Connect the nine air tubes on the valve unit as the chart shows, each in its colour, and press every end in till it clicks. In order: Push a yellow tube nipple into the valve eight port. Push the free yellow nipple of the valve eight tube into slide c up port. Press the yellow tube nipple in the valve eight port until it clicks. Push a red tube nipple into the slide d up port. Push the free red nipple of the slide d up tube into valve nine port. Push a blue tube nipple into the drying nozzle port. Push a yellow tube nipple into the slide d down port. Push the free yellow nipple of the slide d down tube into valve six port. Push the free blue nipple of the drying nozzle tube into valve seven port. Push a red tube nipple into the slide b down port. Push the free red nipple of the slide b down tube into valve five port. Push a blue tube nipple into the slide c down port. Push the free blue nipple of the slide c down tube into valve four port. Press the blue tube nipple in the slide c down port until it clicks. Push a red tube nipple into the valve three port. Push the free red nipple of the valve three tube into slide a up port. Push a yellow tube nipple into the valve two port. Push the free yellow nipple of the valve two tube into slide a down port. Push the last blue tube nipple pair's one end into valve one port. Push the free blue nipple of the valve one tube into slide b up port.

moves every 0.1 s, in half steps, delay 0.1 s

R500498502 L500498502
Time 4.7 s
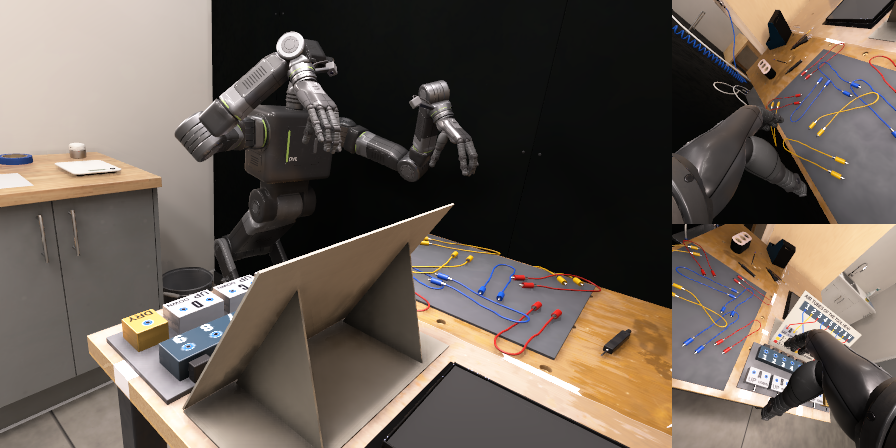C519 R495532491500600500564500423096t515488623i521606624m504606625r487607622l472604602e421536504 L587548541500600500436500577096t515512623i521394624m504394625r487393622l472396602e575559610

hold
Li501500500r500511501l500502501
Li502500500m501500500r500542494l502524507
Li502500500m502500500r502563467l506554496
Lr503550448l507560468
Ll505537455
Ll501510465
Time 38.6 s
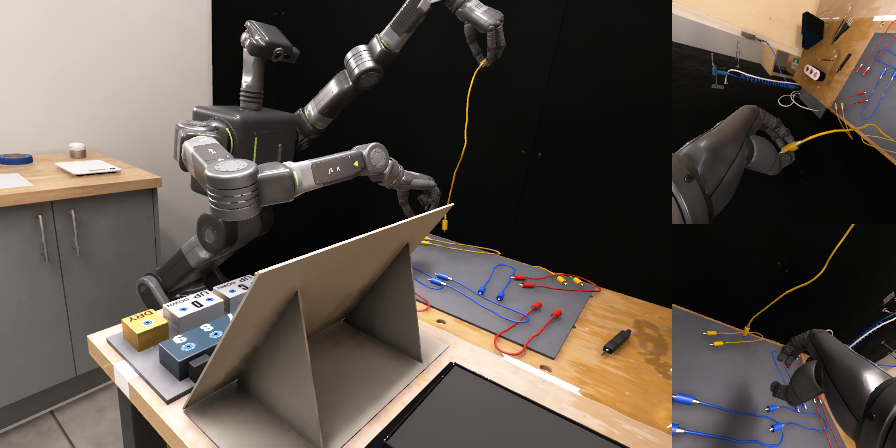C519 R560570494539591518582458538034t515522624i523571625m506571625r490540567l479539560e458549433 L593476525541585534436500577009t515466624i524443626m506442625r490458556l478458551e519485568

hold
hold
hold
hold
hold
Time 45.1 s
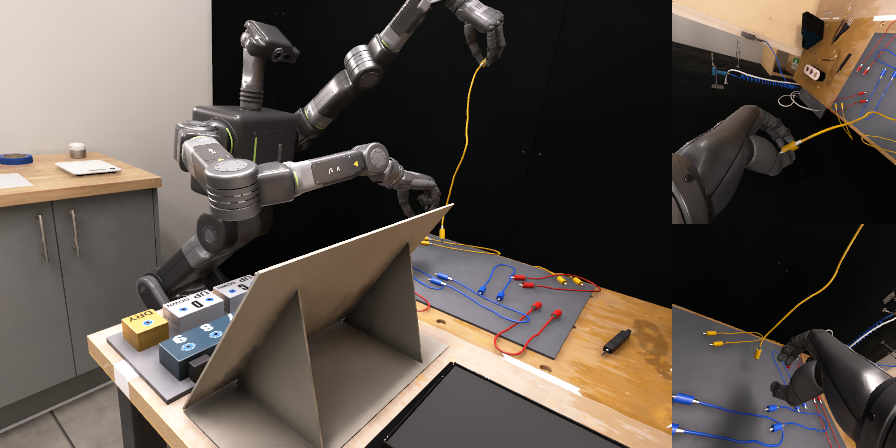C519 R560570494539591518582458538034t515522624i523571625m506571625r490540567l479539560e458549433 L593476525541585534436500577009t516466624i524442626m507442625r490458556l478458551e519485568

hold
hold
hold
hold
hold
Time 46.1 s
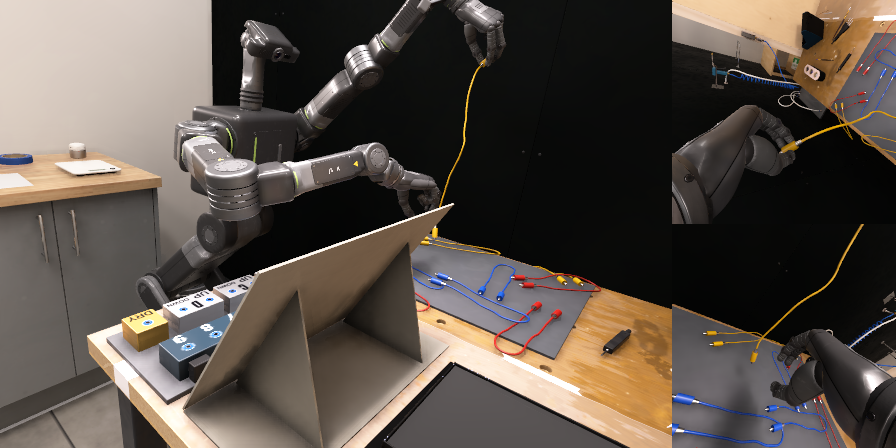C519 R560570494539591518582458538034t515522624i523571625m506571625r490540567l479539560e458549433 L593476525541585534436500577009t516466624i524442626m507442625r490458556l478458551e519485568

hold
hold
hold
hold
hold
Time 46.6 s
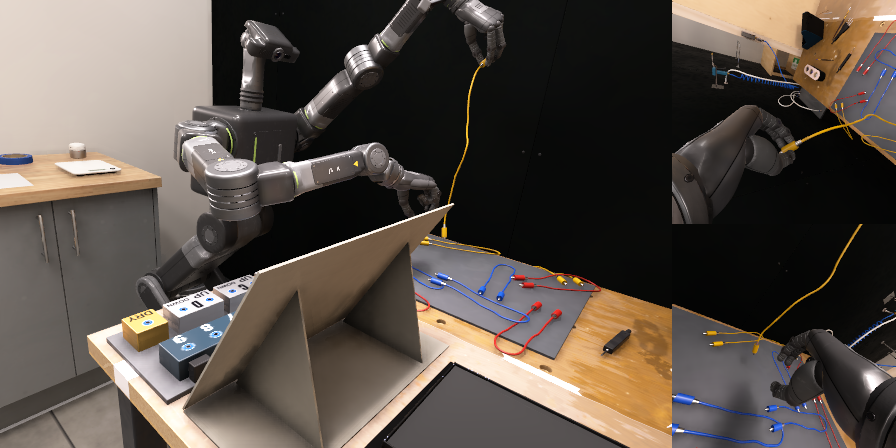C519 R560570494539591518582458538034t515522624i523571625m506571625r490540567l479539560e458549433 L593476525541585534436500577009t516466624i524442626m507442625r490458556l478458551e519485568

hold
hold
hold
hold
hold
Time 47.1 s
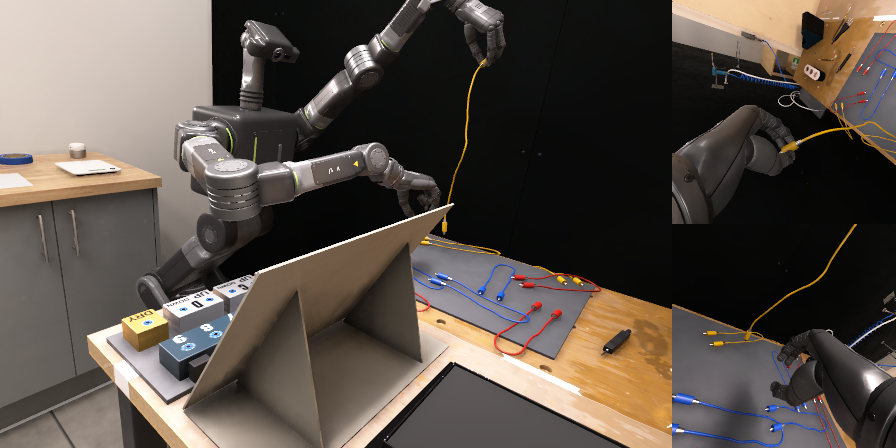C519 R560570494539591518582458538034t515522624i523571625m506571625r490540567l479539560e458549433 L593476525541585534436500577009t516466624i524442626m507442625r490458556l478458551e519485568

hold
Lt501486495
hold
hold
hold
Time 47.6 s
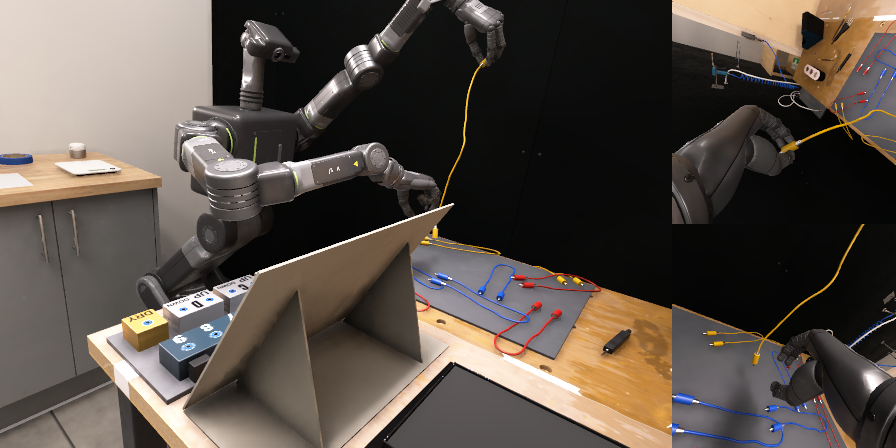C519 R560570494539591518582458538034t515522624i523571625m506571625r490540567l479539560e458549433 L593476525541585534436500577009t516466624i524442626m507442625r490458556l478458551e519485568

hold
hold
hold
hold
hold
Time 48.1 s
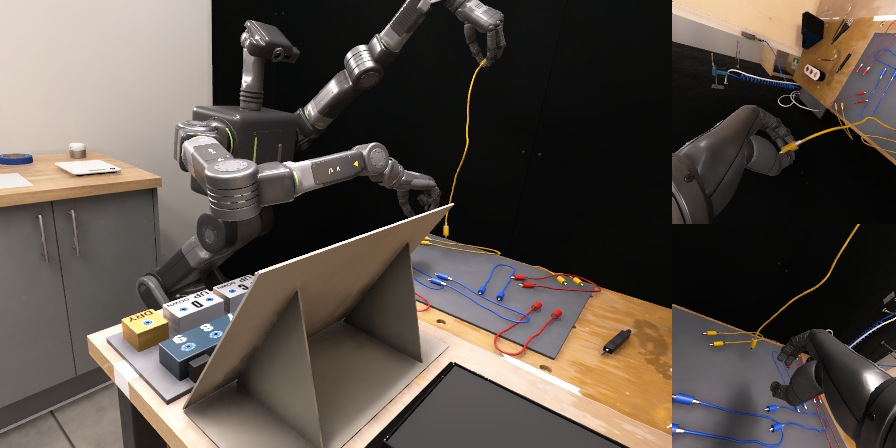C519 R560570494539591518582458538034t515522624i523571625m506571625r490540567l479539560e458549433 L593476525541585534436500577009t516466624i524442626m507442625r490458556l478458551e519485568

hold
hold
hold
hold
hold
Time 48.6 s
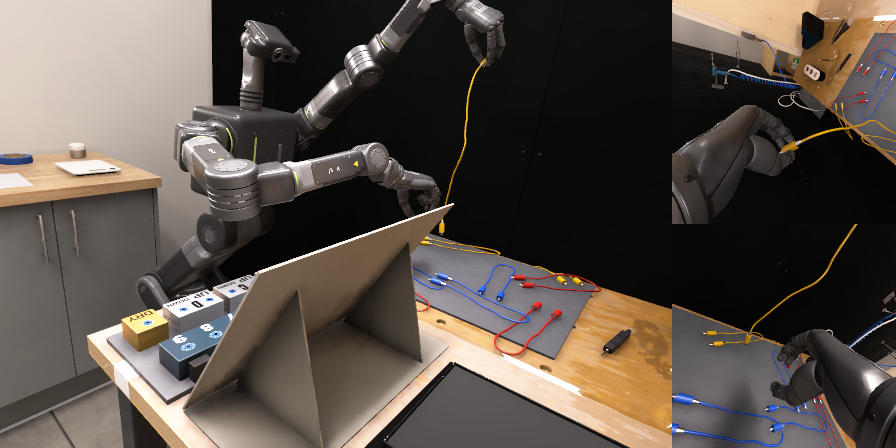C519 R560570494539591518582458538034t515522624i523571625m506571625r490540567l479539560e458549433 L593476525541585534436500577009t516466624i524442626m507442625r490458556l478458551e519485568

hold
hold
hold
hold
hold
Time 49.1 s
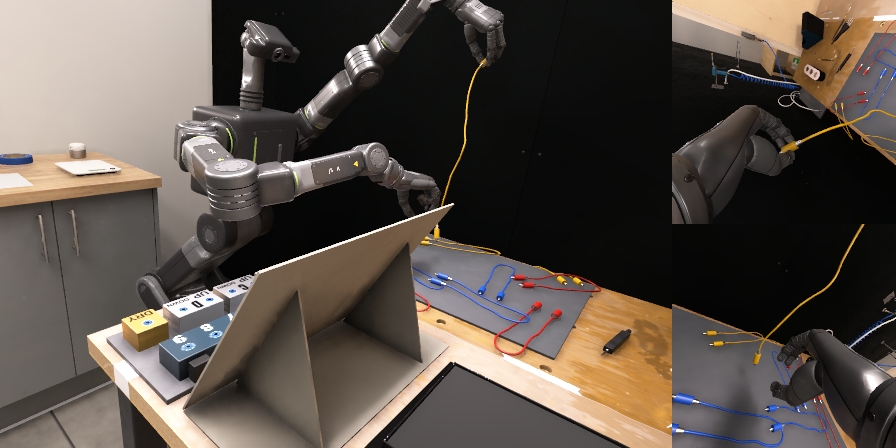C519 R560570494539591518582458538034t515522624i523571625m506571625r490540567l479539560e458549433 L593476525541585534436500577009t516466624i524442626m507442625r490458556l478458551e519485568

hold
hold
hold
hold
hold
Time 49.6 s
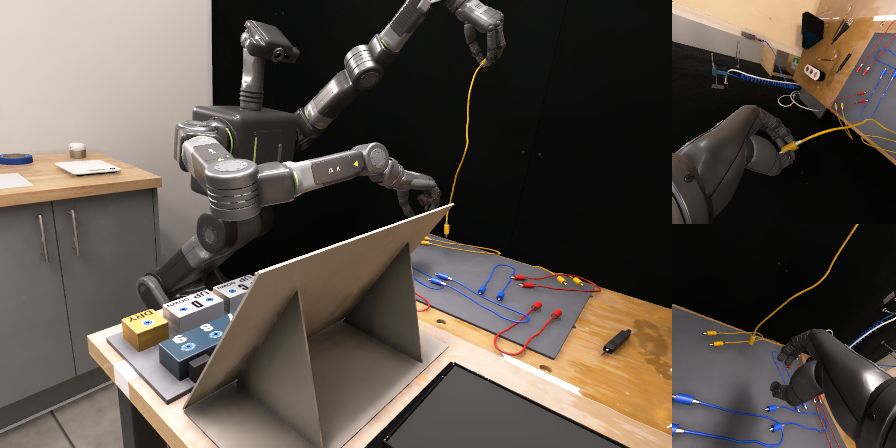C519 R560570494539591518582458538034t515522624i523571625m506571625r490540567l479539560e458549433 L593476525541585534436500577009t516466624i524442626m507442625r490458556l478458551e519485568

hold
hold
hold
hold
hold
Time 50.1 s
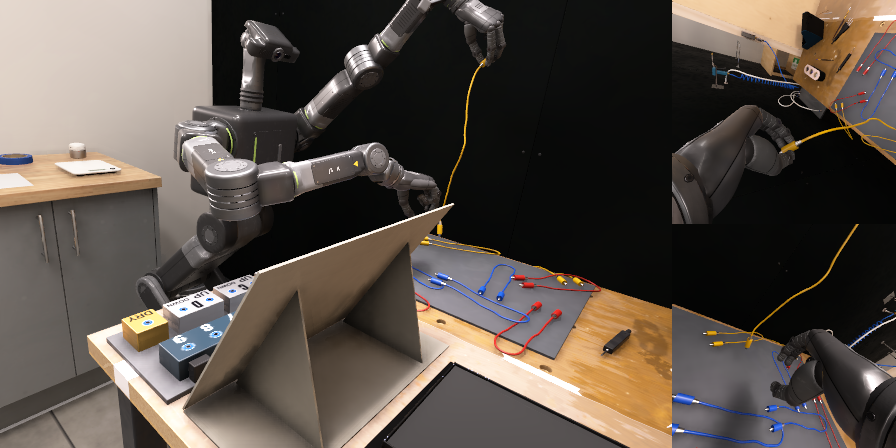C519 R560570494539591518582458538034t515522624i523571625m506571625r490540567l479539560e458549433 L593476525541585534436500577009t516466624i524442626m507442625r490458556l478458551e519485568

hold
hold
hold
hold
Lt501487496m499506497
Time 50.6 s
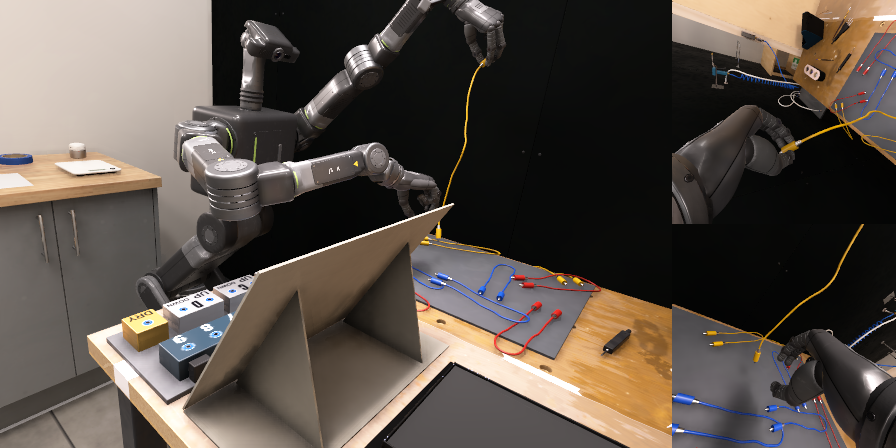C519 R560570494539591518582458538034t515522624i523571625m506571625r490540567l479539560e458549433 L593476525541585534436500577009t516466624i524442626m507442625r490458556l478458551e519485568

hold
hold
hold
hold
hold
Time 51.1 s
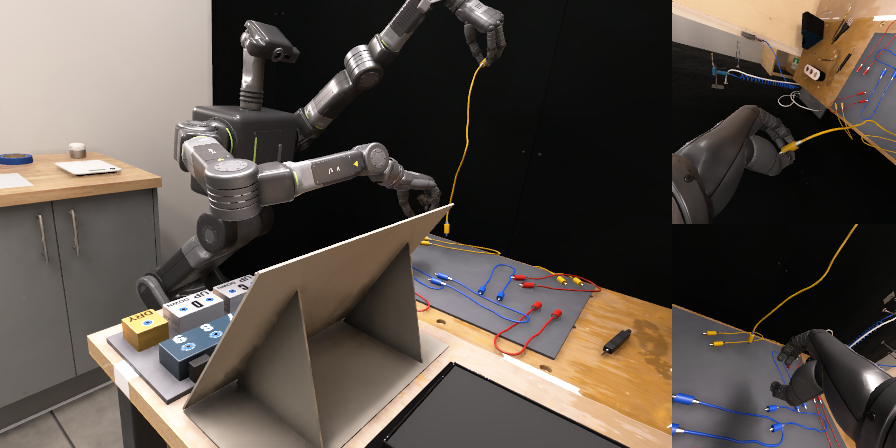C519 R560570494539591518582458538034t515522624i523571625m506571625r490540567l479539560e458549433 L593476525541585534436500577009t515466624i524442626m506442625r490458556l478458551e519485568

hold
hold
hold
hold
hold
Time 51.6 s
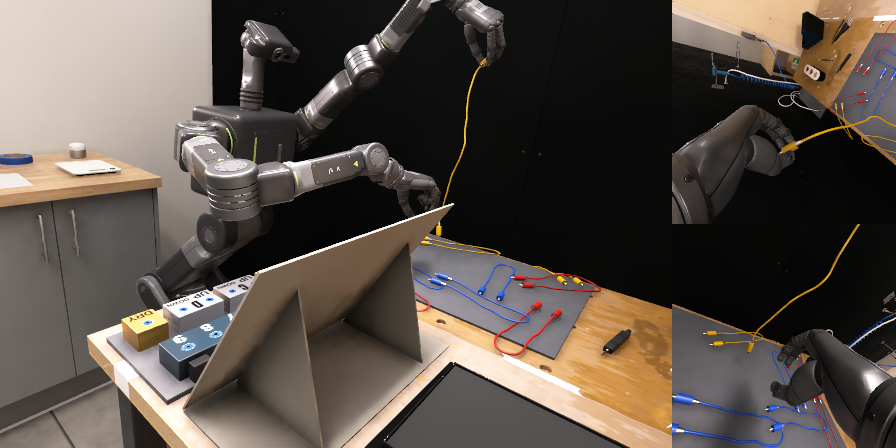C519 R560570494539591518582458538034t515522624i523571625m506571625r490540567l479539560e458549433 L593476525541585534436500577009t515466624i524442626m506442625r490458556l478458551e519485568

hold
hold
hold
hold
hold
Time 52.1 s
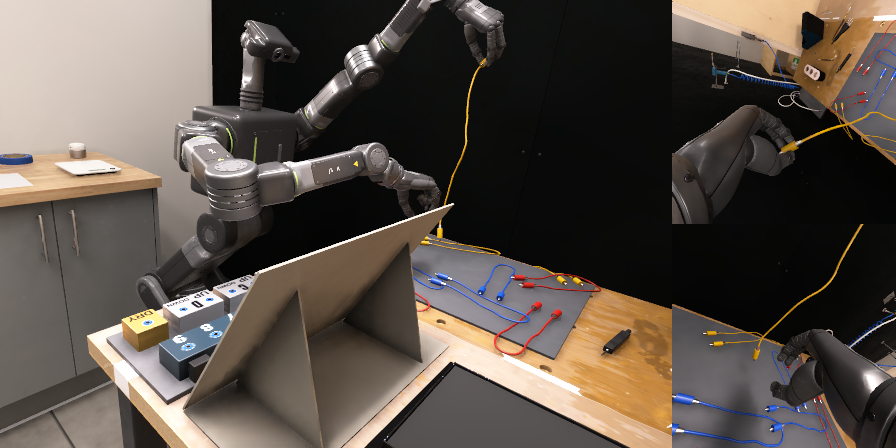C519 R560570494539591518582458538034t515522624i523571625m506571625r490540567l479539560e458549433 L593476525541585534436500577009t515466624i524442626m506442625r490458556l478458551e519485568

hold
hold
hold
hold
hold
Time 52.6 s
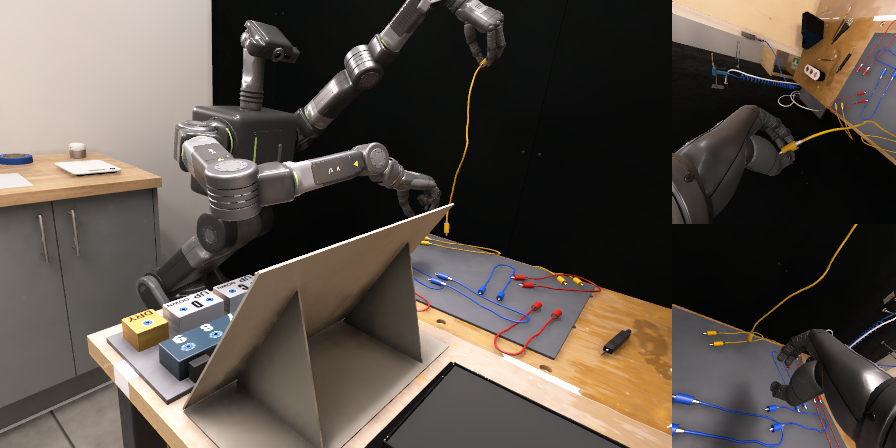C519 R560570494539591518582458538034t515522624i523571625m506571625r490540567l479539560e458549433 L593476525541585534436500577009t515466624i524442626m506442625r490458556l478458551e519485568

hold
hold
hold
hold
hold
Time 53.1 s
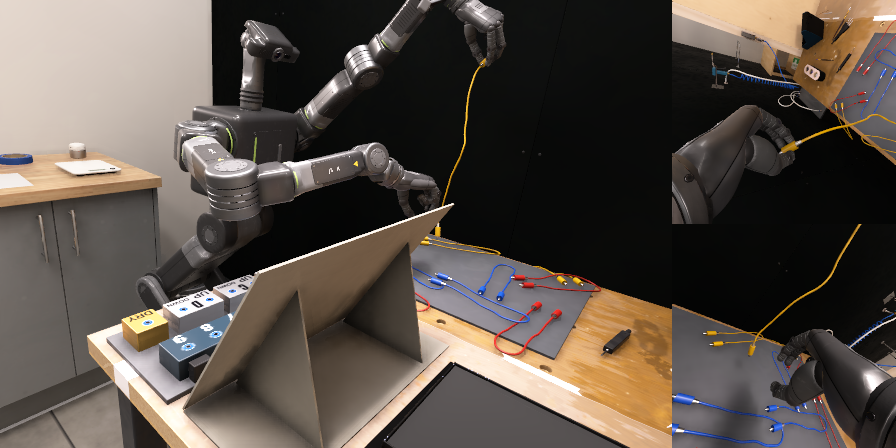C519 R560570494539591518582458538034t515522624i523571625m506571625r490540567l479539560e458549433 L593476525541585534436500577009t515466624i524442626m506442625r490458556l478458551e519485568

hold
hold
hold
hold
hold
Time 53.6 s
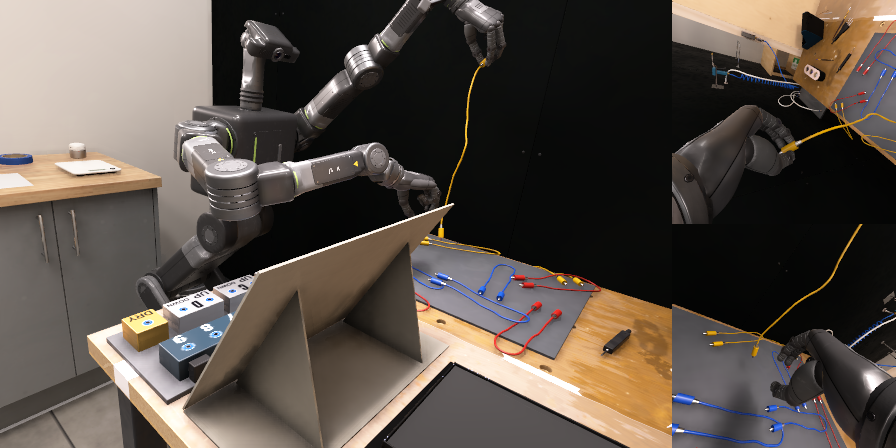C519 R560570494539591518582458538034t515522624i523571625m506571625r490540567l479539560e458549433 L593476525541585534436500577009t515466624i524442626m506442625r490458556l478458551e519485568

hold
hold
hold
hold
hold
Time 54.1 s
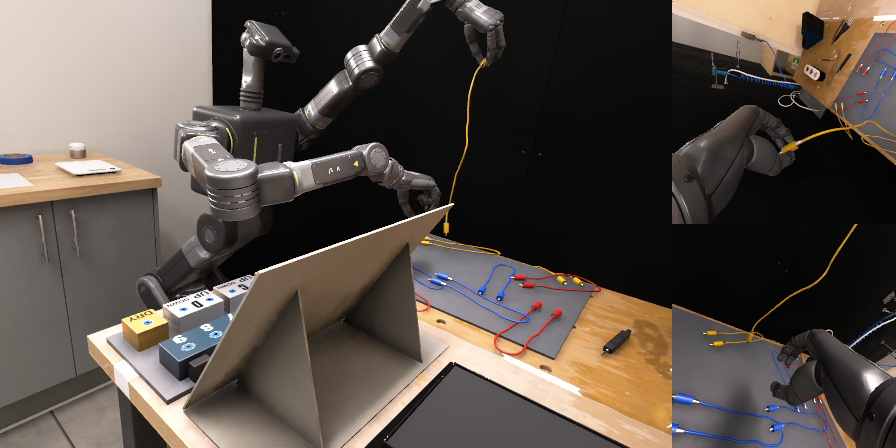C519 R560570494539591518582458538034t515522624i523571625m506571625r490540567l479539560e458549433 L593476525541585534436500577009t515466624i524442626m506442625r490458556l478458551e519485568

hold
hold
hold
hold
hold
